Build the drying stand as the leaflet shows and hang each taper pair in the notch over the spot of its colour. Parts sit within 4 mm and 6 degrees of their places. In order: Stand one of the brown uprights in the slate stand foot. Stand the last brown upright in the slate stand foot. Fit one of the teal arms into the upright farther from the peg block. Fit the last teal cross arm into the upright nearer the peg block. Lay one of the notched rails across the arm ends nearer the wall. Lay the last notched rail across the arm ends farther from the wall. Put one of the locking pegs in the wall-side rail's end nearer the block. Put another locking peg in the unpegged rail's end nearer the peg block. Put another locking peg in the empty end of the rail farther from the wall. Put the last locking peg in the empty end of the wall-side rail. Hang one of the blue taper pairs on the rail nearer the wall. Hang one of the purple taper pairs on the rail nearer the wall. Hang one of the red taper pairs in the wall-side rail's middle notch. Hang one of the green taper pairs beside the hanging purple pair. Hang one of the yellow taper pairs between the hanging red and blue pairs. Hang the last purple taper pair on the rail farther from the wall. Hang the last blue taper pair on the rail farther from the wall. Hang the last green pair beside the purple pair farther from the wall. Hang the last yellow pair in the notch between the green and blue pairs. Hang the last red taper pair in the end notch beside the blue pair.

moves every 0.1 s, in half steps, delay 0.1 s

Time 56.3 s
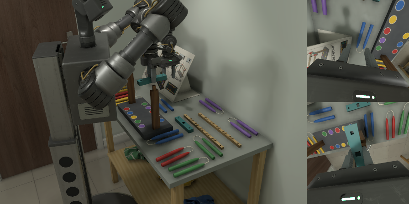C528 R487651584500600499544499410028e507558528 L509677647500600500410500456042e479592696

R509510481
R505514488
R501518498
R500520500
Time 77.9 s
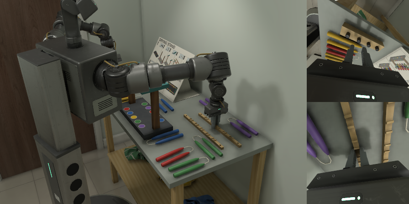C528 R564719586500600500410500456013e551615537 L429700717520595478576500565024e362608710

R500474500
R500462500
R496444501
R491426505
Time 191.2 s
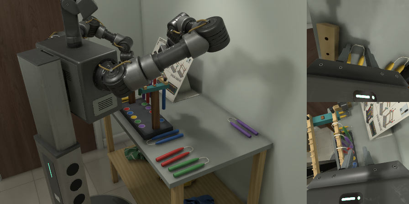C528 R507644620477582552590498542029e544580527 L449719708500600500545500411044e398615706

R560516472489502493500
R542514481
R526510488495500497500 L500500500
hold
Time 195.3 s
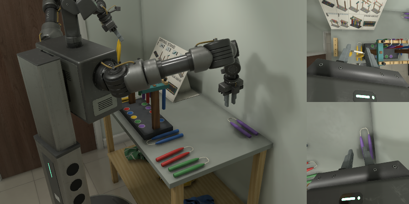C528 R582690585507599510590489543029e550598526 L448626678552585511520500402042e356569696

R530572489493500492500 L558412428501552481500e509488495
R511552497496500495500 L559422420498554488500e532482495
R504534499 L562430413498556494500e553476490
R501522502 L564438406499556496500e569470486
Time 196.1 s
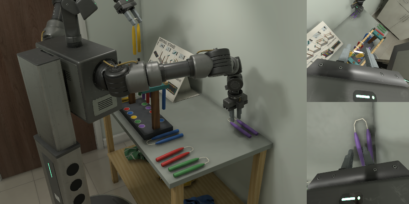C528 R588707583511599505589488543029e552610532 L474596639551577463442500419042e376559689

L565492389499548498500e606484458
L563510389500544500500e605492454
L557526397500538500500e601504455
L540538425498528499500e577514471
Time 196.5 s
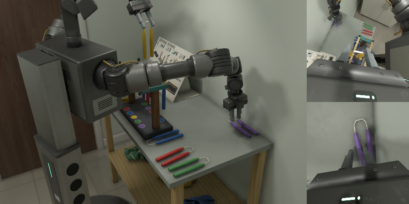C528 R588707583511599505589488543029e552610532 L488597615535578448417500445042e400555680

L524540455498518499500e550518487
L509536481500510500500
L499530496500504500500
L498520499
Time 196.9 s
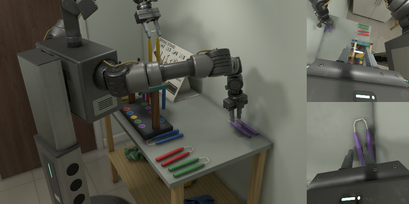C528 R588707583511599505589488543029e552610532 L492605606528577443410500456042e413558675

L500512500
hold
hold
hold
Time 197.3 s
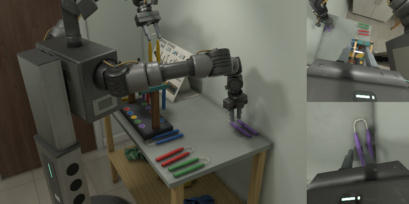C528 R588707583511599505589488543029e552610532 L492607606528577443410500456042e413560676

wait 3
L500504500499500498500
L500510500498500499500
L500524500
L500540500498500499500
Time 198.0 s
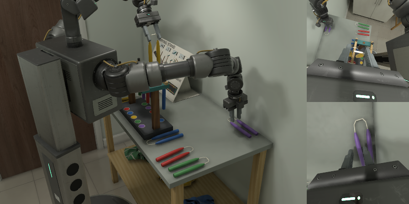C528 R588707583511599505589488543029e552610532 L492608606529577442410500456042e413561677

L500554500
L499566502
L499580502
L500594500
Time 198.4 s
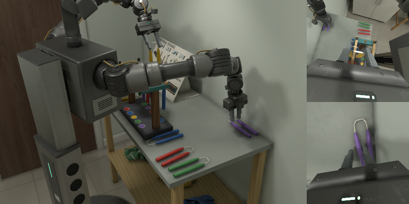C528 R588707583511599505589488543029e552610532 L493620606529576441410500456042e416567681

L500598500
L500598500
L498594501e522548510
L498588501
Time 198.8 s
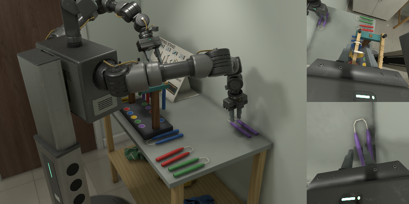C528 R588707583511599505589488543029e552610532 L493641606529576441410500456042e421579685

L498562501
L498538501
L500520500
L500510500
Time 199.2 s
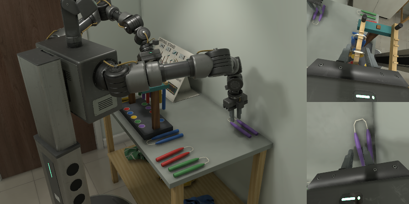C528 R588707583511599505589488543029e552610532 L493655606529576441410500456042e424587686

L500504500
hold
hold
hold
hold
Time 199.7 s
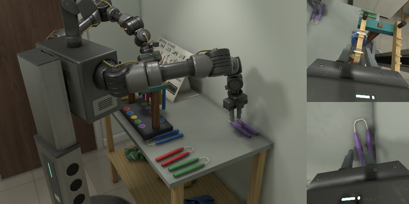C528 R588707583511599505589488543029e552610532 L493657606529576442410500456042e425588686

L499500498500500500516
hold
hold
hold
hold
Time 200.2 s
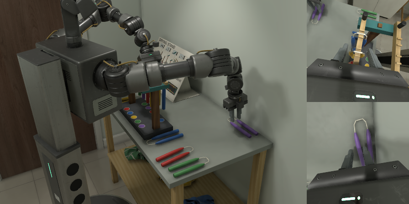C528 R588707583511599505589488543029e552610532 L493657606529576442410500456058e425588686

hold
hold
hold
hold
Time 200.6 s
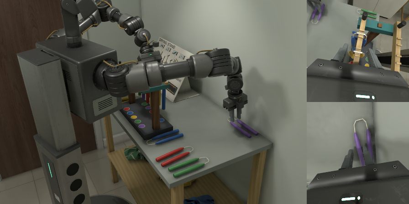C528 R588707583511599505589488543029e552610532 L493657606529576442410500456058e425588686

hold
R501506502 L497494505
R503514503 L495488510
R506528505500498500500 L492480515
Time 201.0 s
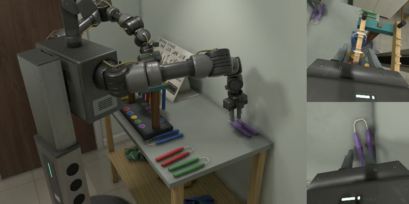C528 R588708583511599505589488543029e552610533 L492656606529576442410500456058e425588686

R506538505 L488472522
R502538501 L483462532502502501500
R500532500 L475454541505506503500
R500522500 L457450559512512505500
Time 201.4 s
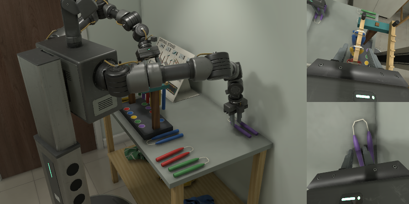C528 R589715584511599505589488544029e552615535 L490650611529576442410500456058e419584689

R500514500500500500485 L437450577519518509524e435432501
L424456594526522511500e431422491
L415466600531526512500e433426485
R499500498499500498495 L412478604533528511500e437432479
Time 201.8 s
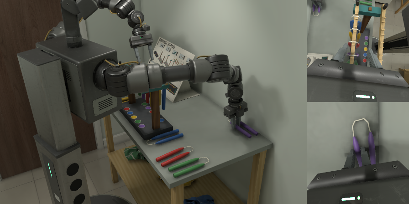C528 R589718584511599505589488544017e552618536 L478640628518585450406501467065e406571689

L411486606534528509500e440436474
R500500500500500500500 L411492606536528508500
L409498609535528506500
L410502610535528504500
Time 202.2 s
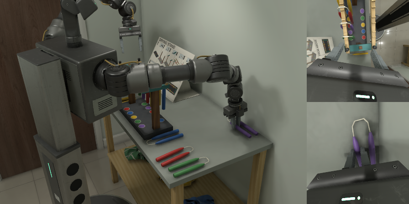C528 R589718584511599505589488544017e552618536 L459636650505595470401501487082e392558685

L413504607532526503500
L422504596528520502500e442494503
L433504583521516502500e447506512
L451504560515512502500e461504508
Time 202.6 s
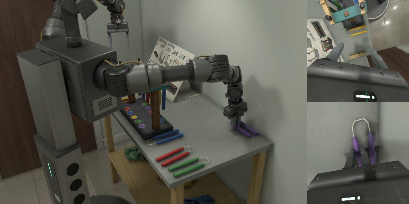C528 R589718584511599505589488544017e552618536 L441637673500600491400501506082e378553684

L470504538511508501500e475500501
L484502522
L491500511504502501500
hold
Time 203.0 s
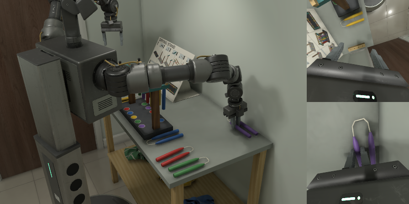C528 R589718584511599505589488544017e552618536 L434637682500600499401500512082e371554685

hold
hold
R495500497
R490500495 L500500500
R483500491
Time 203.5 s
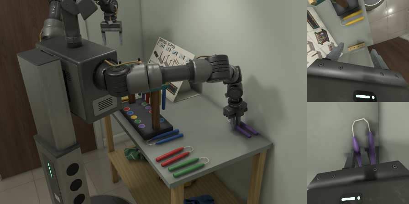C528 R589718584511599505589488544017e552618536 L433637683500600500401500512082e371554685

R478500488
R476500488
R478500490
R485500492
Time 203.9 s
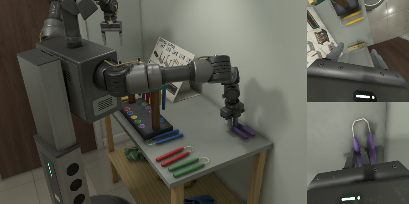C528 R584718582511599505589488544017e552617532 L433637683500600500401500512082e371554685

R490500495
hold
hold
hold
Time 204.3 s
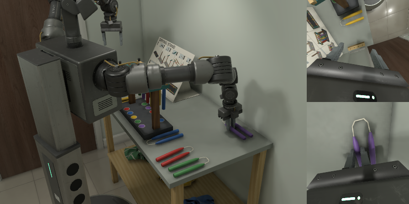C528 R582718580511599505589488544017e552616530 L433637683500600500401500512082e371554685

R500500500500500500512
hold
hold
hold
hold
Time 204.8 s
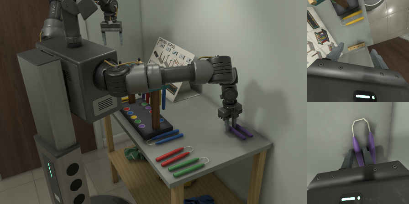C528 R582719580511599505589488544029e552616530 L433637683500600500401500512082e371554685

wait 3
R499494498
R499486498
R500472500
R499460502
R498448515
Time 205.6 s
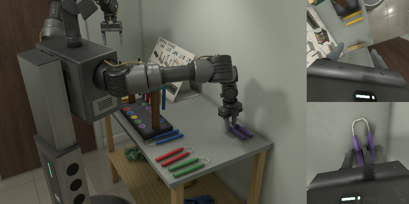C528 R582715580511599505589488544029e552614529 L433637683500600500401500512082e371554685

R497444530497500505500
R493452554495500510500
R490470572493502512528
R490490564493502512500
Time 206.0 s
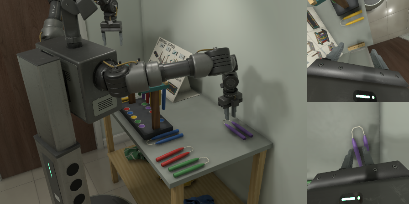C528 R582704587507600504589492544029e551608535 L433637683500600500401500512082e371554685

R492506542495500510500
R495518518
R499524502
R501518498500500500500
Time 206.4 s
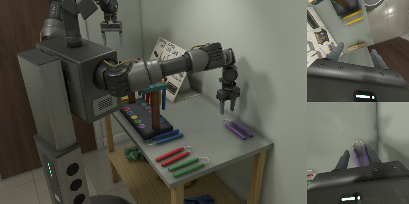C528 R580705597500600500590500544057e548611549 L433637683500600500401500512082e371554685

R499512498 L500500500
hold
hold
hold
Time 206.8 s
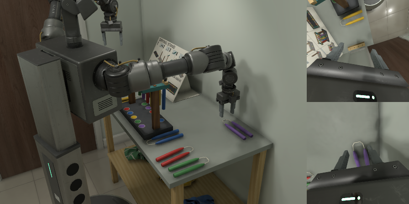C528 R580708596500600500590500544057e548613550 L433637683500600500401500512082e371554685

hold
hold
hold
R500508500
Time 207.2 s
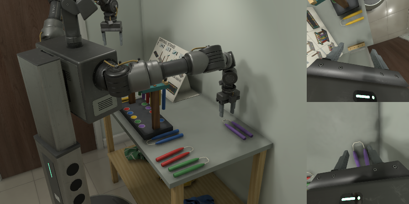C528 R580708596500600500590500544057e548613550 L433637683500600500401500512082e371554685

R500516500
R501528498500498500500
R501536498
R499540498500498500500
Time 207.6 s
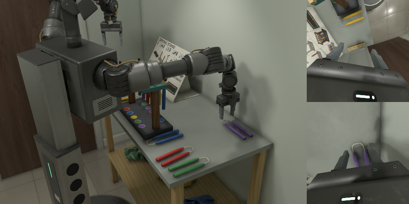C528 R580712596500600500590500544057e548615550 L433637683500600500401500512082e371554685

R500534500
R499524498
R500514500
R500506500
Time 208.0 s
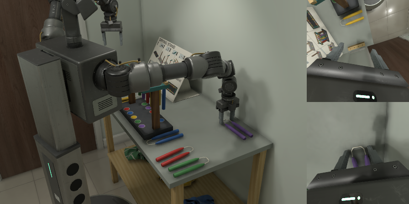C528 R580719596500600500589500545057e548620551 L433637683500600500401500512082e371554685

hold
R500500500500500500485
hold
hold
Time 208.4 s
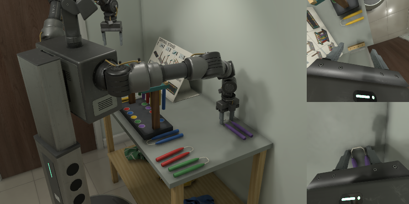C528 R580719596500600500589500545045e548620552 L433637683500600500401500512082e371554685

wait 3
R501490498
R501476496
R502456493
R507440488
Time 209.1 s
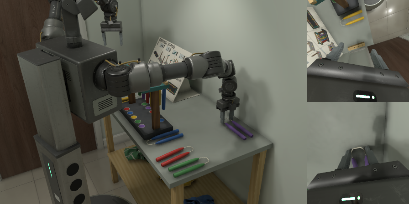C528 R580717596500600500589500545043e548619551 L433637683500600500401500512082e371554685

R510430478
R514428471
R517430466
R520436461
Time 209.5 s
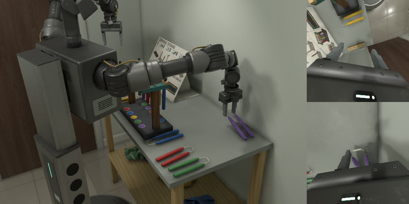C528 R582703591500600500589500545044e549609545 L433637683500600500401500512082e371554685

R521446460
R519460465500500500490
R513474473500500500490
R508484485500500500490
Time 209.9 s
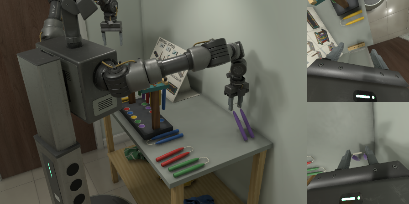C528 R587691583500600500589500545043e550602537 L433637683500600500401500512082e371554685

R504494493
hold
hold
hold
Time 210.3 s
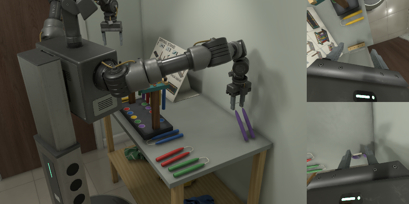C528 R588689581500600500589500545042e550600535 L433637683500600500401500512082e371554685

R500492500
R500486500
R498472501
R494456502503500503500
R480432510512500507500
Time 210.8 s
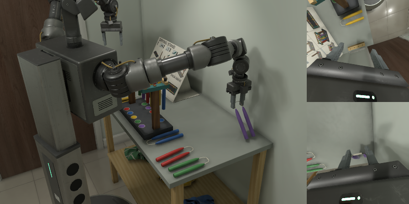C528 R588686581500600500589500545042e550599535 L433637683500600500401500512082e371554685

R465410521522500512500
R447402531532500517500
R432404537537500520500
R421412542540500521500
